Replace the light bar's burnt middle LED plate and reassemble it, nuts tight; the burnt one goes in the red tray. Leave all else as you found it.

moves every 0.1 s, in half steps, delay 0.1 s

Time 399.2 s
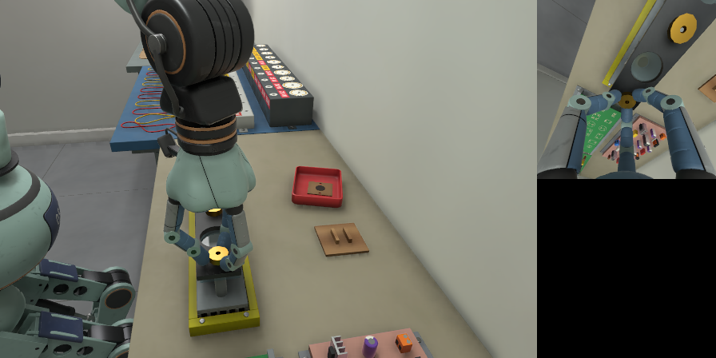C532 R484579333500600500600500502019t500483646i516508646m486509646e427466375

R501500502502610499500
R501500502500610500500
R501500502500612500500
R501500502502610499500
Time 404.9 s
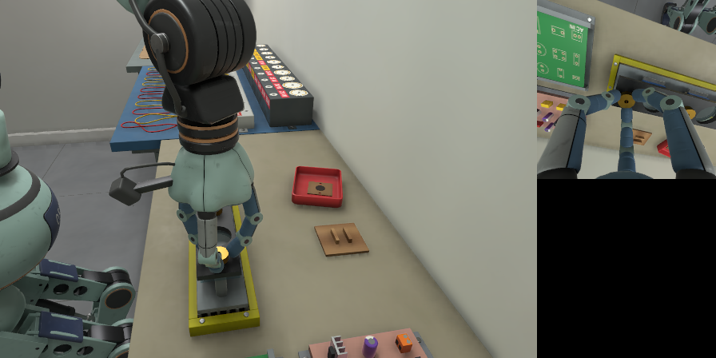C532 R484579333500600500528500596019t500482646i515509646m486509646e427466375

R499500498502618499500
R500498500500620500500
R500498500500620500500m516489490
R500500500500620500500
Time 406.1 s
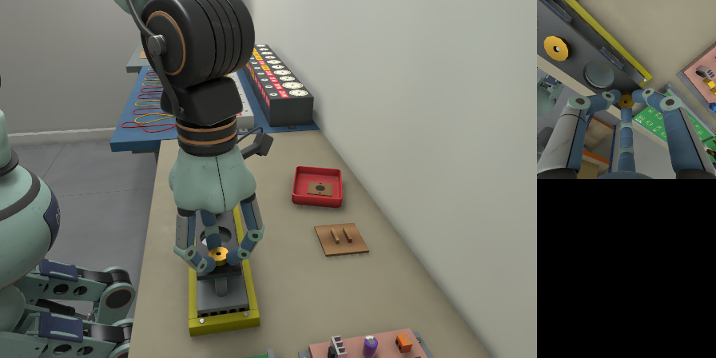C532 R484579333500600500518500402018t500483646i514509646m485509646e427466375

R501500502500620500500
R500498500501620497500
R500500500501620497500
R501500502500620500500
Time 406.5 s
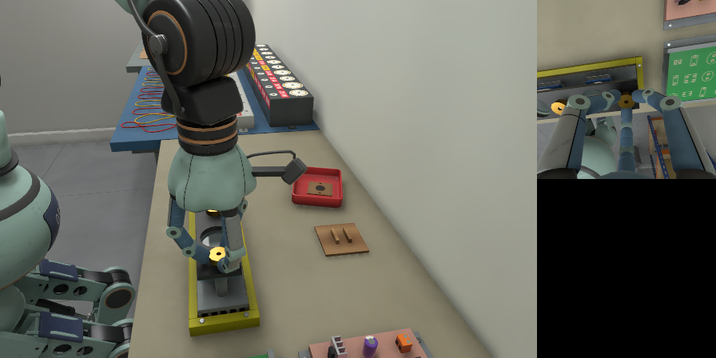C532 R484579333501600500434501425018t500482646i515509646m485509646e427465375

R501498502500616500500
R500498500500616500500t500510495i488491493m512491493
R500500500502618499500t500503499i496497498m504497498
R500500500502610499500t500499500i501501500m499501500
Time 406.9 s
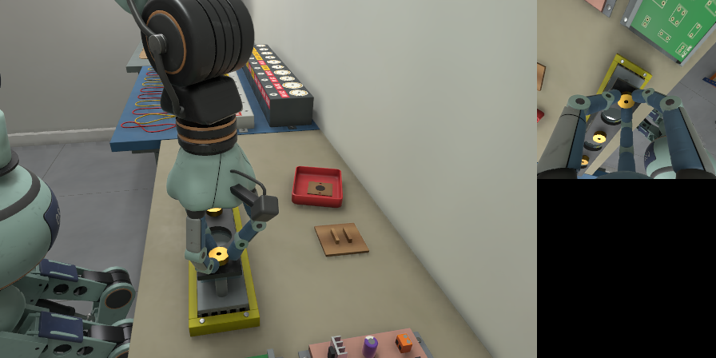C532 R484579333500600500400500503019t500482646i515509646m485509646e427466375

R500500500500570500500t500497500i502502500m497502500
Rt500496500i503502500m497502500
R500500500500504500500
Ri503502500m497501500
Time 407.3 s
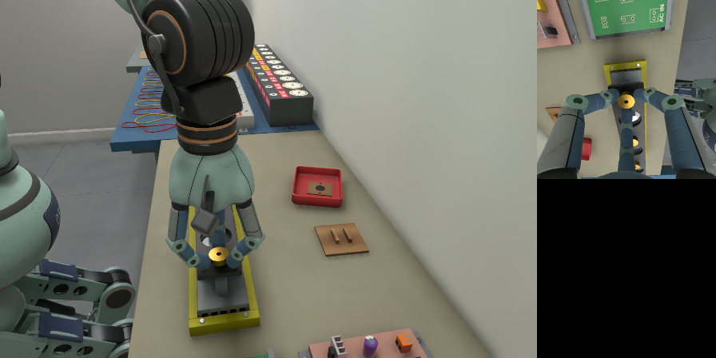C532 R484579333500600500410500544026t500478646i518511646m482511646e427465375

Rt500499500i503501500
Rt500498500m498501500
R500500500500490500500
R500500500498450501500m499501501
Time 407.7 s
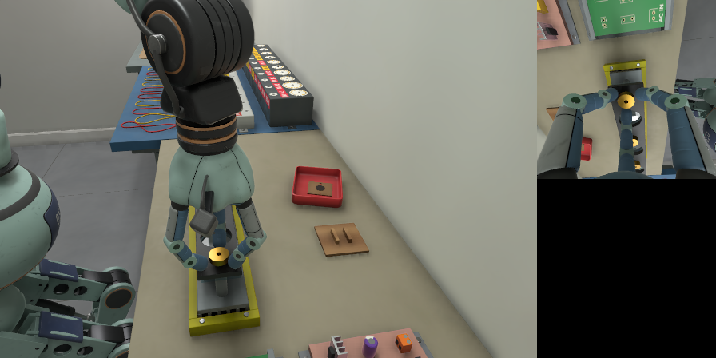C532 R484579333500600500410500543031t500476646i520512646m480512646e427465375

R500500500498406501500
R500500500498386501500
R500500500498384501500
R500500500500380500500t500500501
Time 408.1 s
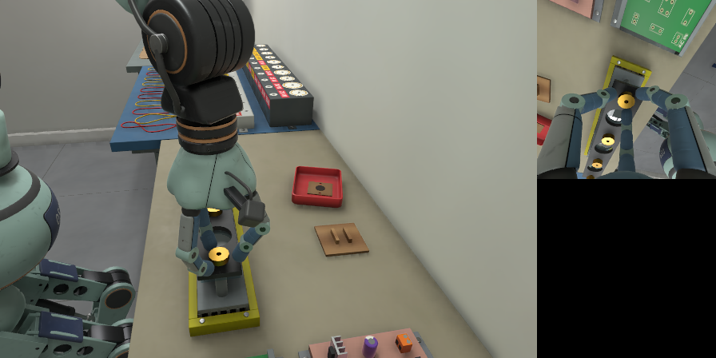C532 R484579333500600499401500487033t500476646i521512646m479513647e427465375

R500500500501382502500
R500500500498382501500
R500500500498380501500
R500500500500380500500
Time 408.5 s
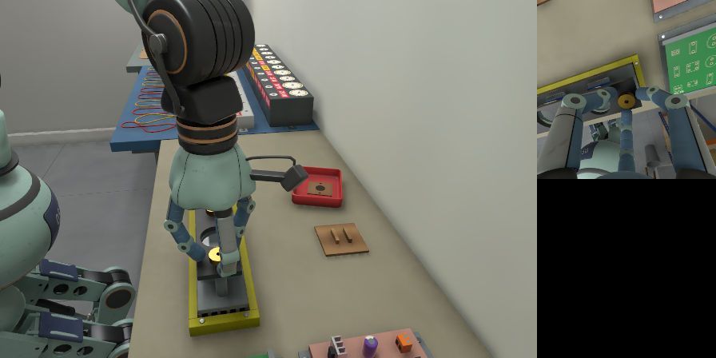C532 R484579333500600499457500410033t500476647i521512646m479513647e426465375

R500500500500380500500
R500500500500382500500
R500500500498382501500
R502500499498382501500
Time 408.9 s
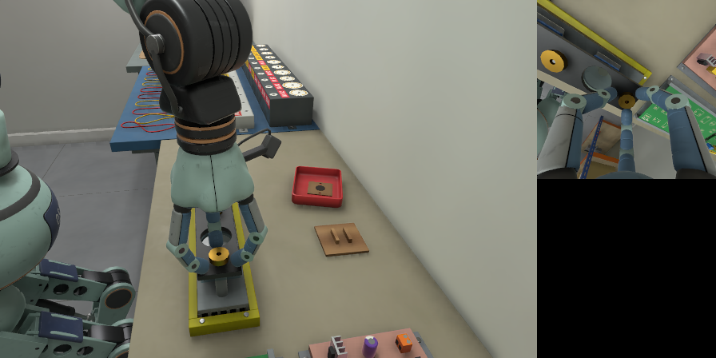C532 R484579333501600500545500411033t500476647i521512646m479513647e426465375

R502500499499384503500
R500500500499380503500
R500500500500380500500
R500500500500380500500
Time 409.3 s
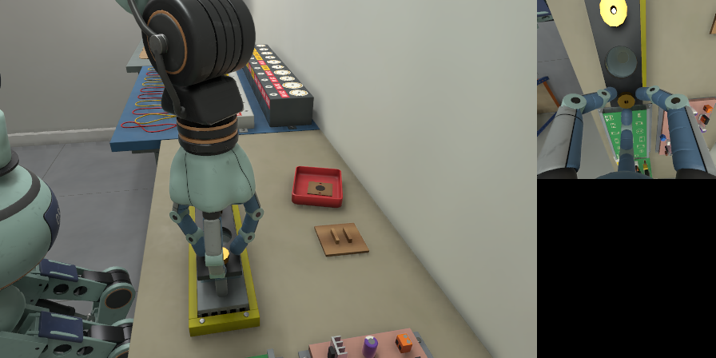C532 R484579333500600500594500467033t500476647i521512646m479513647e427466375

R500500500500384500500
R500500500498380501500
R500500500498384501500
R500500500498380501500
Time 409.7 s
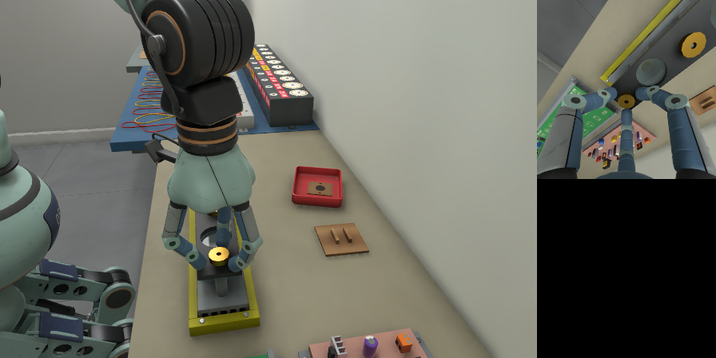C532 R484579333500600500578500563033t500476647i521512646m479513647e427466375

R500500500500382500500
R500500500500384500500
R500500500498384501500t500506500i496498501m505497500
R500500500498380501500
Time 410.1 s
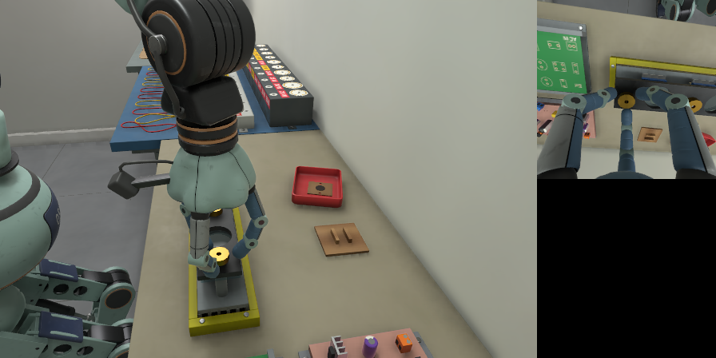C532 R484579333500600501500499600032t500476647i521512646m479513647e427466375

R500500500498390501500t500506499i496498500m505497499
R500500500500432500500t500506500i495497500m505497500
R500500500500484500500t500503500i495497500m505497500
R500500500500546500500t500503498i496498498m503498498
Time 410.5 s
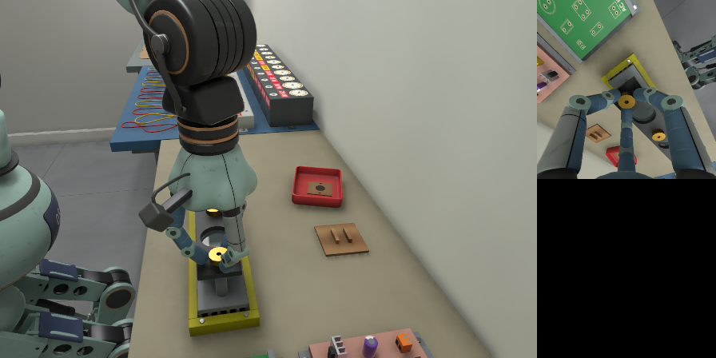C532 R484579333500600500442500581022t500482647i517510647m484510647e427466375

R500500500500594500500t500508496i489494494m510494494
R500502500500614500500t500514493i482490489m517490489
R500500500502618499500t500515492i481489488m518488488
R500498500502620499500
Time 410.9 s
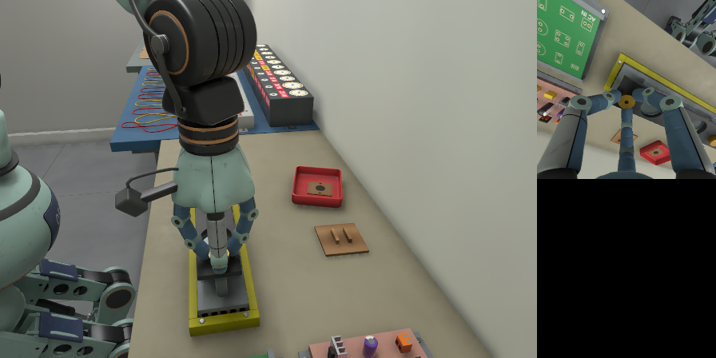C532 R484580333500600500506500600019t500483646i516509647m486509646e427466375

R500498500500616500500i481490489m517488489
R500498500500618500500i481491489
R500498500502620499500
R500498500502618499500
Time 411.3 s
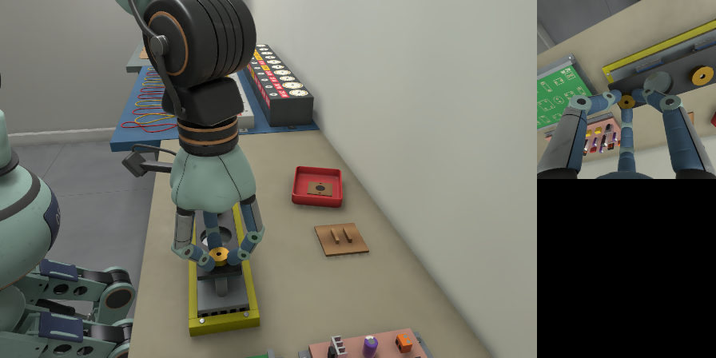C532 R484580333500600501581500559019t500483646i515509646m485509646e427466375

R500498500500620500500
R500498500500620500500
R500498500500620500500
R500498500501618497500
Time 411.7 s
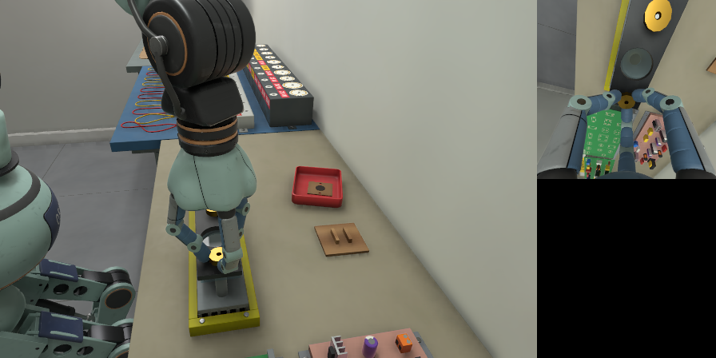C532 R484580333500600500599500484019t500483646i515509646m485509646e427466375

R500498500501618497500
R500498500500620500500
R500498500500618500500
R500498500502618499500
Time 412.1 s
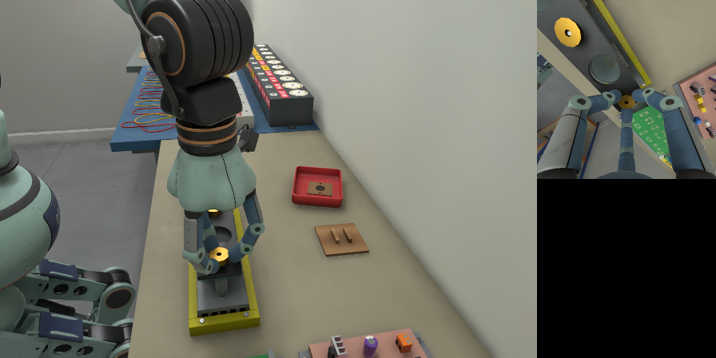C532 R484580333500600500539500408019t500483646i515509646m485509646e427466375

R500498500502618499500
R500498500500616500500
R500498500500616500500
R500498500499616498500
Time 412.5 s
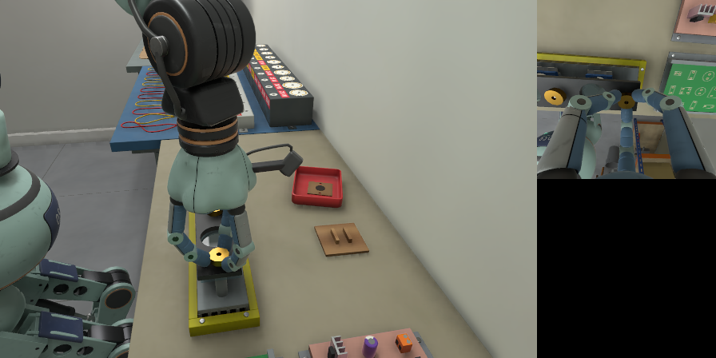C532 R484580333500600500454500411019t500483646i515509646m485509646e427466375

R500498500499620498500
R500498500502618499500
R500498500502620499500t500511495i486492492m513490492
R500498500500618500500t500504499i495497498m505497498
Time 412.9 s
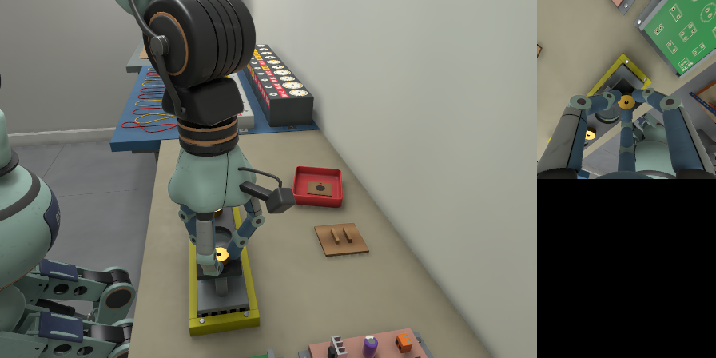C532 R484580333500600500402500481019t500483646i515509646m485509646e427466375

R500498500500610500500t500499500i501501500m499501500
R500500500500570500500t500497500i503502500m497502500
R500500500500524500500t500495500i504503500m496502500
Rt500494500i504503500m495502500
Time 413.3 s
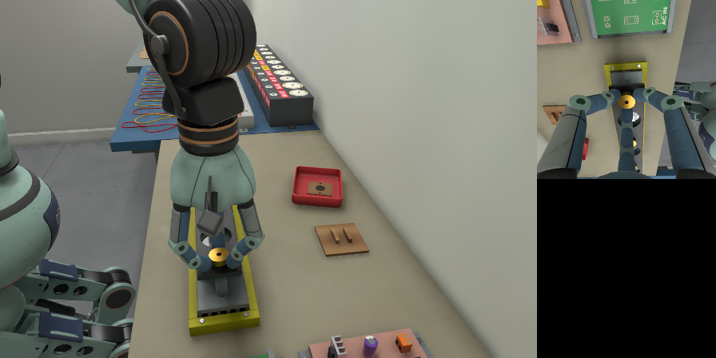C532 R484580333500600500410500543024t500481646i518510647m483511646e427466375

Ri503502500
hold
Rm499500500
R500500500500492500500
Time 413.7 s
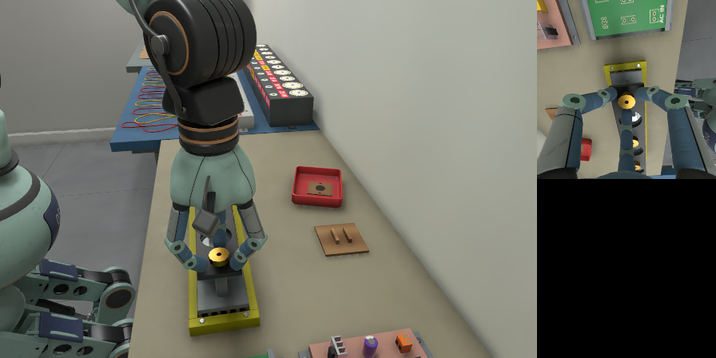C532 R484580333500600500410500544033t500475647i521512647m479513647e427466375

R500500500500450500500
R500500500500406500500
R500500500500386500500
R500500500498382501500
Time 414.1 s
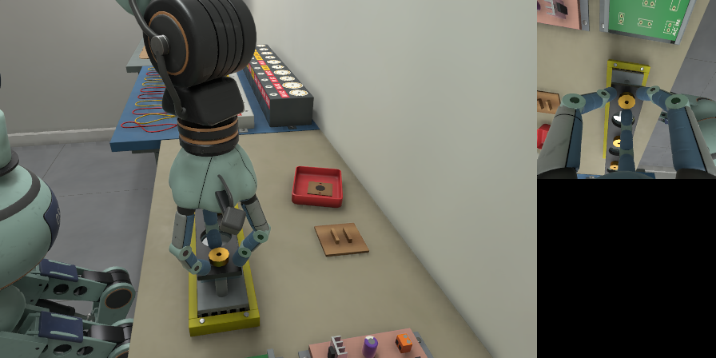C532 R484580333500600500400500509033t500475647i521512647m479512647e427466375

R500500500498380501500
R500500500500382500500
R500500500500380500500
R498500501500380500500
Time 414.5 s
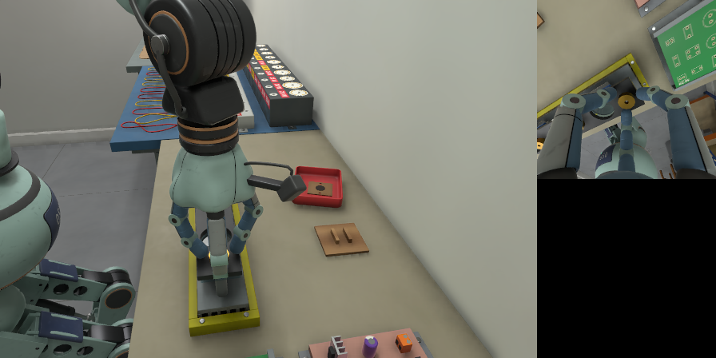C532 R484580333500600500430500428033t500475647i521512647m479512647e427466375

R498500501498382501500
R500500500498384501500
R500500500500382500500
R500500500501382502500
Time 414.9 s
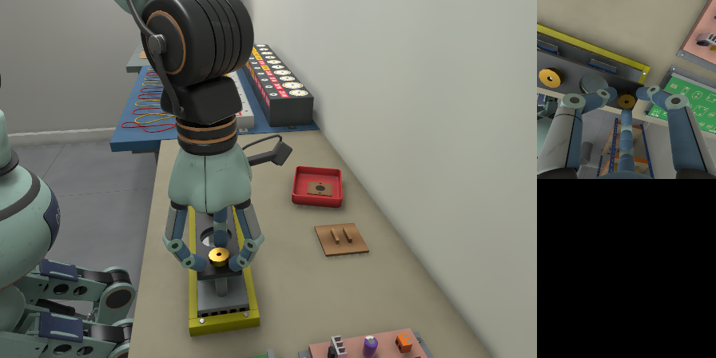C532 R484580333501600500524500403033t500475647i521512647m479512647e427465375

R500500500498384501500
R500500500498380501500
R500500500498382501500
R500500500500382500500
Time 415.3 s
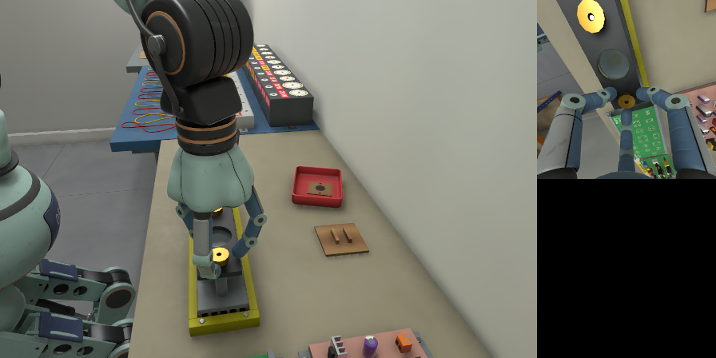C532 R484580333500600500590500457033t500475647i521512647m479512647e427465375

R500500500501382502500
R500500500498382501500
R500502500498380501500
R500500500498380501500
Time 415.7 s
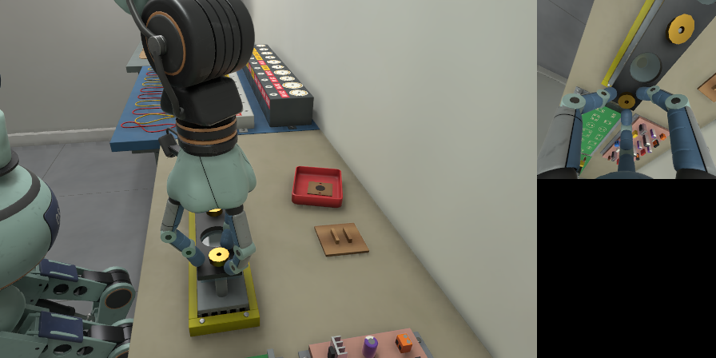C532 R484580333500600500590500543033t500475647i521512647m479512647e427466375

R500500500500382500500
R500500500500384500500
R500500500498382501500
R500500500498380501500t500505500i496497500m504497500
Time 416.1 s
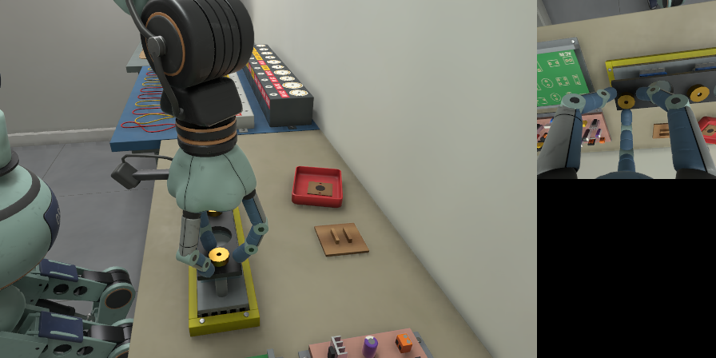C532 R484580333500600501524499597033t500475647i521512647m479512647e427466375

R501500502498380501500
R500500500500390500500t500505500i496497500m504498500
R500500500500432500500t500505500i495498500m505498500
R500500500500484500500t500501500i495498500m505498500
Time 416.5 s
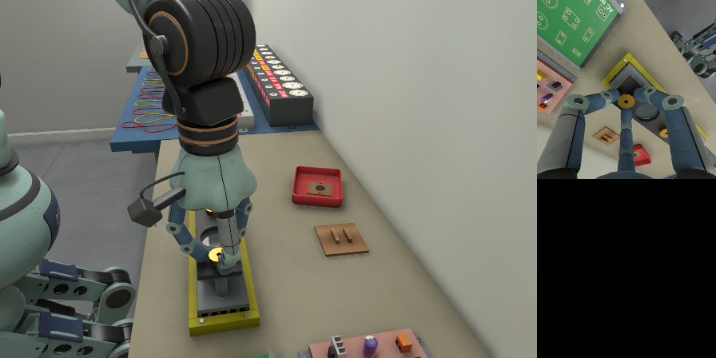C532 R484580333500600500444500583024t500480647i517510647m483510647e427466375

R500500500500546500500t500499500i495497500m504497500
R500500500500594500500t500505498i495497497m504497497
R500500500500616500500t500511495i488494493m511493493
R500502500502618499500t500516492i482490488m518489488
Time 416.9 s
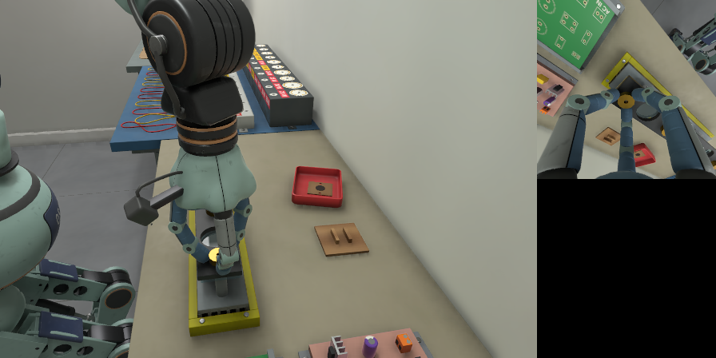C532 R484580333500600500484500599021t500481647i516508647m484509647e427466375

R500500500502618499500t500515493i481490489m519489489
R500498500500620500500
R502498499500620500500i481492490
R502500499502618499500m518488489
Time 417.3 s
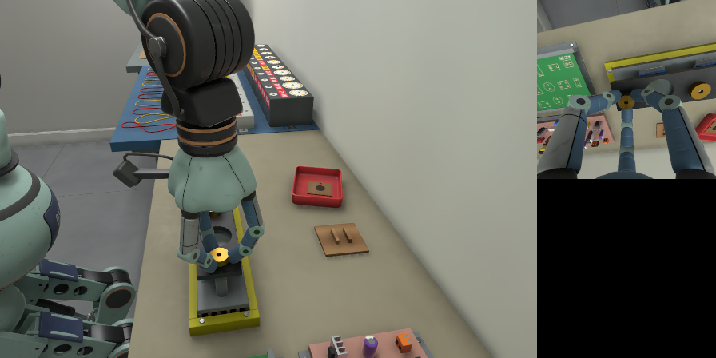C532 R484580333500600500567500574018t500483646i515507646m485510646e427466375

R500500500502618499500i481492489
R500498500500618500500
R500498500500618500500
R500500500502618499500
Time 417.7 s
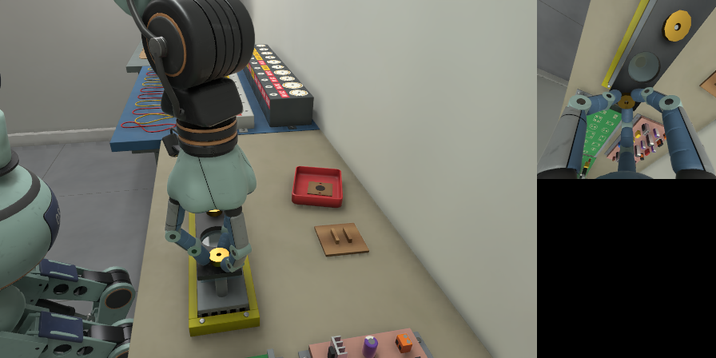C532 R484580333500600500600500494018t500483646i515507646m486510646e427466375

R500500500502618499500
R500498500500618500500
R500498500500616500500i480493489
R500500500499618498500
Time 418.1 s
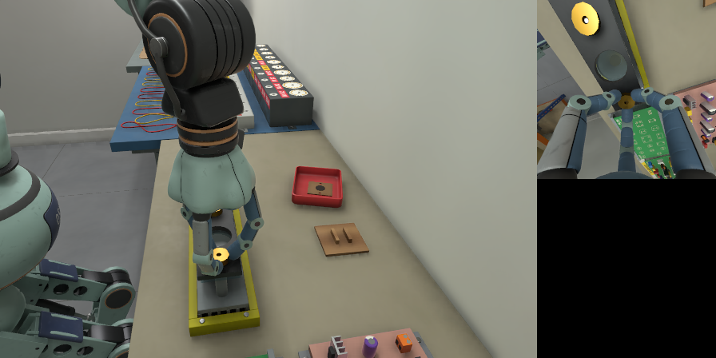C532 R484580333500600500558500419018t500483646i515507646m485510646e427466375

R500500500499618498500
R498498501502620499500
R498498501502618499500
R500500500500618500500
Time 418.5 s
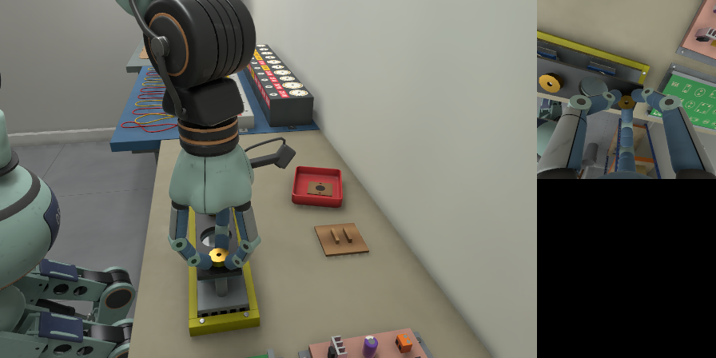C532 R484580333500600500474500404018t500483646i515508646m485510646e427466375

R500500500500618500500
R498498501502616499500
R498498501502620499500
R498500501500618500500t500510495i485495492m513491492
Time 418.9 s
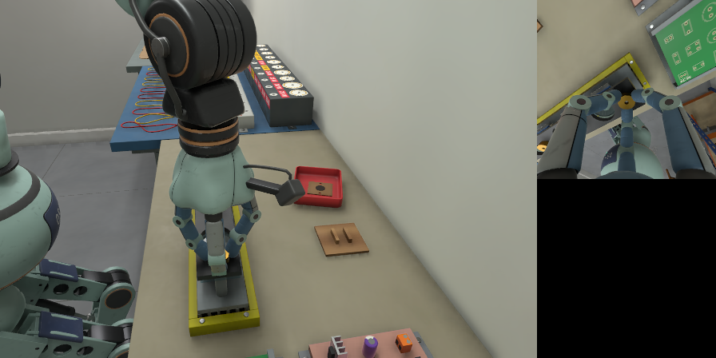C532 R484580333500600500408500460018t500483646i515508646m485510646e427466375

R499500503500620500500t500504499i495498498m505497498
R501498502500612500500t500499500i501501500m499501500
R501500502500568500500t500497500i502502500m497502500
Rt500495500i503503500m495502500
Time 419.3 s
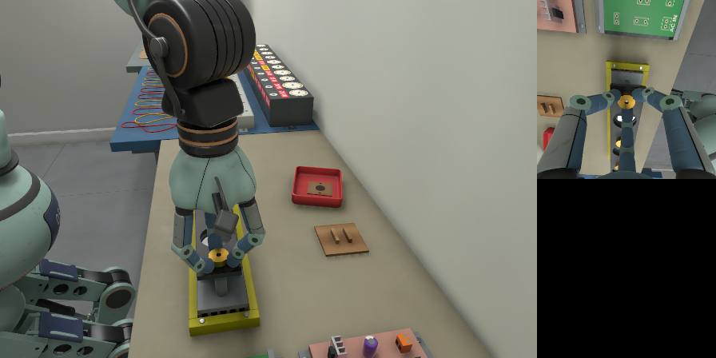C532 R484580333500600500408500540022t500482646i517509647m484511647e427466375

Rt500494500i504504500m494502500
Rt500496500i504504500m496501500
Ri502502500
hold
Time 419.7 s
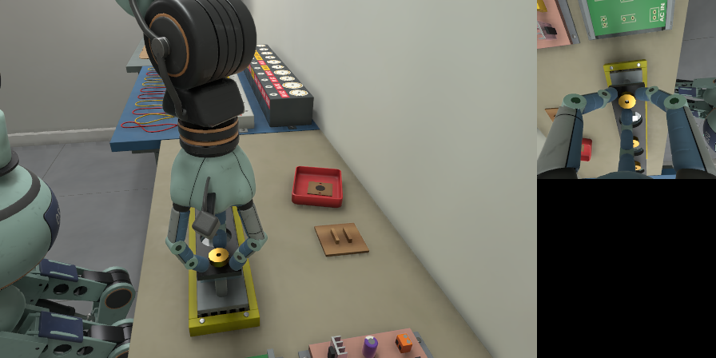C532 R484580334500600500410500544033t500476646i521512647m479513646e427466375

R500498500500492500500
R500500500500452500500
R500500500500406500500
R499500498498386501500
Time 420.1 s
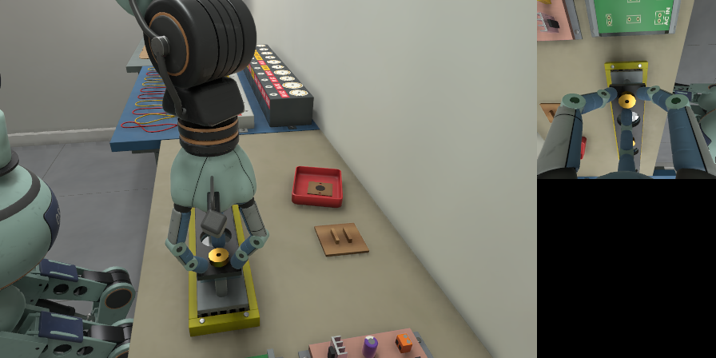C532 R484580334500600500402500520033t500476646i521513647m479512646e427466375

R499500498498382501500
R500500500500384500500
R500500500500382500500
R500500500500384500500
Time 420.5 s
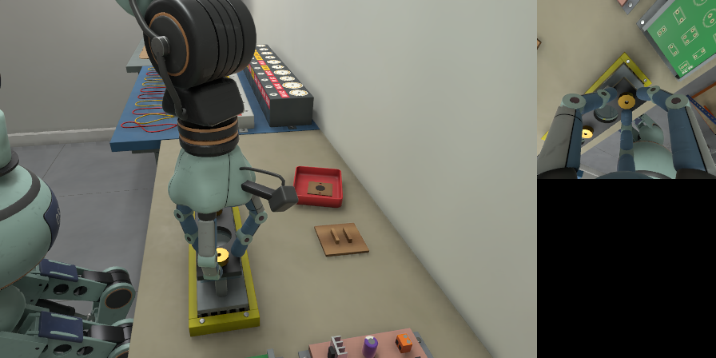C532 R484580333500600500416500445033t500476646i521513647m479512646e427466375

R500500500500380500500
R500500500500382500500
R500500500498382501500
R500500500498382501500
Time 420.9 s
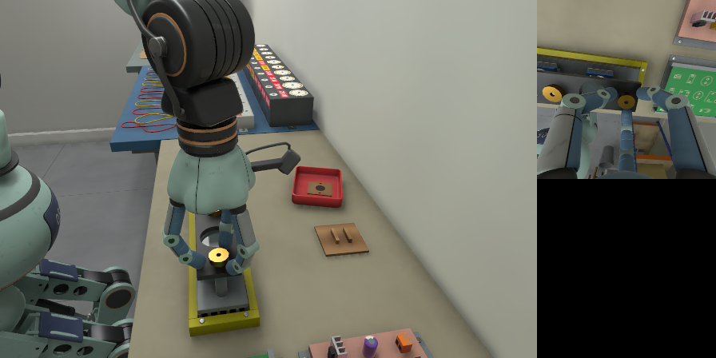C532 R484580333500600500501500400033t500476646i521513647m479512646e427466375

R498500501500382500500
R500500500500384500500
R500500500498382501500
R500500500498384501500
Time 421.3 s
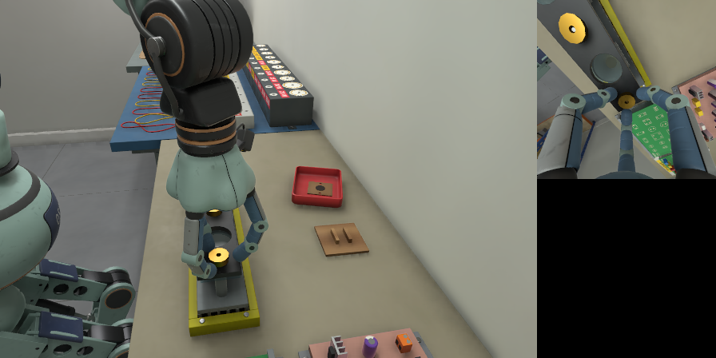C532 R484580333501600500579500438033t500476646i521513647m479512646e427466375

R500500500501384502500
R500500500501382502500
R500500500498382501500
R500500500498380501500
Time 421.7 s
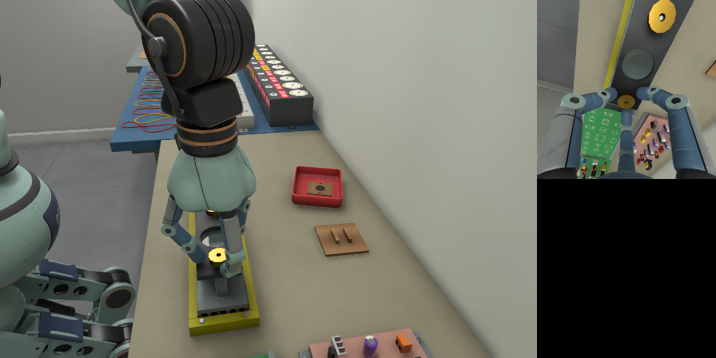C532 R484580333500600501598500522033t500476646i521513647m479512646e427466375

R500500500500380500500
R500500500500382500500
R500500500498380501500
R500500500498382501500
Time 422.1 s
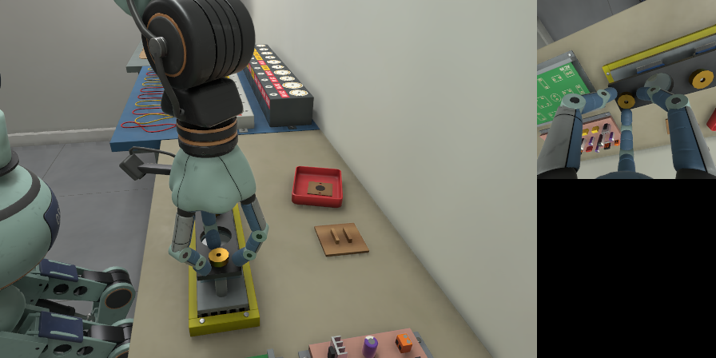C532 R484580333500600501544500590033t500476646i521513647m479512646e427466375

R500500500500382500500t500504500i496497500m504498500
R500500500500384500500
R500500500498388501500t500504500i496497500m504498500
R500500500498430501500t500504500i495497500m504497500
